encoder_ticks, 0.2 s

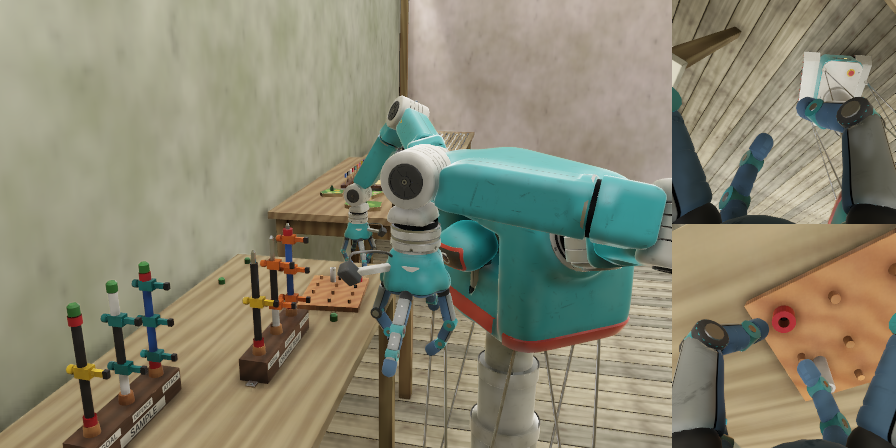R joints 70 123 -136 95 126 -32 -36, 82 -703 85, 0 0 -100, 99 -15 0, 36, tips 0 -25 123, 96 0 108, 0 25 123, -92 0 112. L joints 92 89 -71 114 -69 95 5, 388 360 367, 0 0 -100, 75 -66 0, 30, tips 0 22 123, 96 0 109, 0 -22 123, -96 0 108. Torso joints 431. Base. Camera 689 1003 728, -29 -92 -28, -95 31 -2
2841,3446,500,3130,3482,1689,1642,36,0,-25,123,96,0,108,0,25,123,-92,0,112,3099,3066,1238,3349,1260,3132,2105,30,0,22,123,96,0,109,0,-22,123,-96,0,108,431,0,0,2048

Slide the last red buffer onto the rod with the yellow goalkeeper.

2854,3422,465,3115,3514,1709,1620,36,0,-25,123,96,0,109,0,24,123,-96,0,109,3099,3065,1238,3349,1260,3132,2106,31,0,22,123,96,0,108,0,-22,123,-96,0,108,431,0,0,2048
